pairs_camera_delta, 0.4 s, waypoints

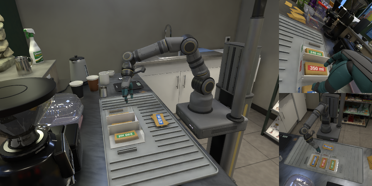R -53 29 885, 16 95 28, -37 32 -87, 31, tips 13 9 105, 13 70 105, 6 36 62. Base. Camera 509, -3 -92 -40

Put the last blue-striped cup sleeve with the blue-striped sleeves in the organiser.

position x=+59 y=-34 z=-26 rotation rx=-3.4 ry=+27.8 rz=+5.6 grip=+1 thumb thumb_x=+0 thumb_y=+0 thumb_z=+0 index index_x=+0 index_y=-1 index_z=+0 middle middle_x=+0 middle_y=+0 middle_z=+0 | base forward=+0 left=+0 turn_left=+0.0
